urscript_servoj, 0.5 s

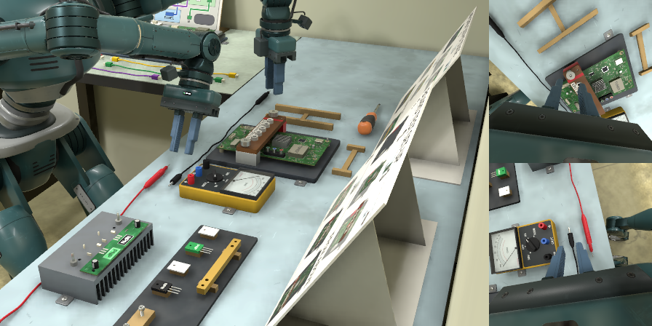R joints 104 -13 -109 79 -81 101 -17, 400 43 864, 13 -49 -86, -97 -26 0, 22. L joints 113 63 -106 105 101 -91 -78, 437 313 924, 0 0 -100, 87 -49 0, 30. Torso joints 291. Base. Camera 1192 -788 1413, -54 71 -46, 80 61 0
servoj([1.8146, -0.2291, -1.8982, 1.3864, -1.4082, 1.7595, -0.3003]) # right
rq_move(203) # right
servoj([1.9668, 1.0977, -1.8562, 1.8385, 1.7638, -1.5910, -1.3608]) # left
rq_move(186) # left
set_torso([0.291])
set_base([0.000, 0.000, 0.0000])

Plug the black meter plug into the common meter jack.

servoj([1.7952, -0.2090, -1.9146, 1.4045, -1.4208, 1.7368, -0.2902]) # right
